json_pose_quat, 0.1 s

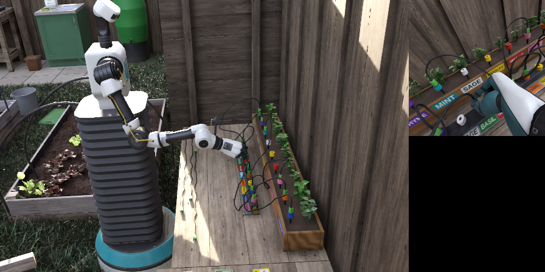R 629 -302 88, 59 61 -53, 72 -69 0, 0, tips 16 38 125, 16 54 126, 6 44 67, -10 40 59, -21 39 53. Base. Camera 424 -2007 1066, 1 88 -47, 100 -4 -6
{"arm": {"position": [0.629, -0.302, 0.088], "rotation": [0.190, -0.803, -0.344, -0.448], "gripper": 0.000, "thumb": [0.016, 0.038, 0.125], "index": [0.016, 0.054, 0.126], "middle": [0.006, 0.044, 0.067], "ring": [-0.010, 0.040, 0.059], "little": [-0.021, 0.039, 0.053]}, "base": [0.000, 0.000, 0.000]}

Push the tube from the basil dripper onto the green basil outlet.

{"arm": {"position": [0.628, -0.302, 0.080], "rotation": [0.192, -0.805, -0.344, -0.444], "thumb": [0.017, 0.059, 0.117], "index": [0.021, 0.033, 0.117], "middle": [0.006, 0.044, 0.065], "ring": [-0.010, 0.041, 0.057], "little": [-0.021, 0.040, 0.053]}}
